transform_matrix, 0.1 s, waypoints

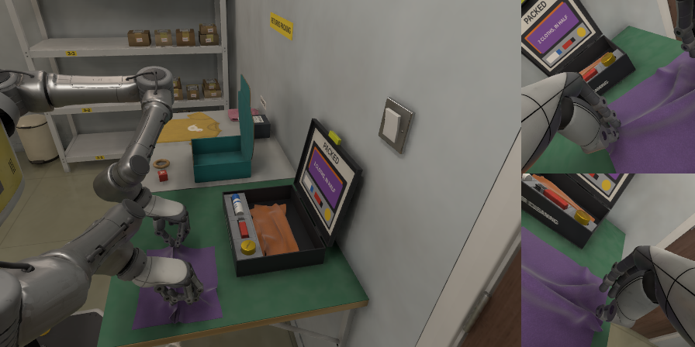R 507 -237 60, 11 -1 -99, 99 -5 11, 20, tips 16 33 135, 26 69 136, 7 69 136, -11 43 71. L 501 -54 62, 8 0 -100, -100 3 -8, 0, tips 16 -38 133, 26 -49 134, 8 -49 134, -11 -47 60. Base. Camera 563 -743 701, 20 82 -53, 97 -22 2
right matrix: 0.050 0.993 0.109 0.507 0.999 -0.049 -0.008 -0.237 -0.002 0.109 -0.994 0.060; gripper: 0.020; thumb: 0.016 0.033 0.135; index: 0.026 0.069 0.136; middle: 0.007 0.069 0.136; ring: -0.011 0.043 0.071
left matrix: -0.035 -0.996 0.079 0.501 -0.999 0.034 -0.005 -0.054 0.002 -0.079 -0.997 0.062; gripper: 0.000; thumb: 0.016 -0.038 0.133; index: 0.026 -0.049 0.134; middle: 0.008 -0.049 0.134; ring: -0.011 -0.047 0.060
base: 0.000 0.000 0.000

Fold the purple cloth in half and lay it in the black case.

right matrix: 0.036 0.996 0.083 0.496 0.999 -0.036 -0.007 -0.234 -0.004 0.083 -0.997 0.053; gripper: 0.033; thumb: 0.015 0.026 0.135; index: 0.026 0.075 0.136; middle: 0.007 0.075 0.135
left matrix: -0.027 -0.996 0.090 0.501 -1.000 0.027 -0.004 -0.054 0.001 -0.090 -0.996 0.062; thumb: 0.018 -0.056 0.127; index: 0.022 -0.042 0.131; middle: 0.006 -0.041 0.130
base: 0.000 0.000 0.001
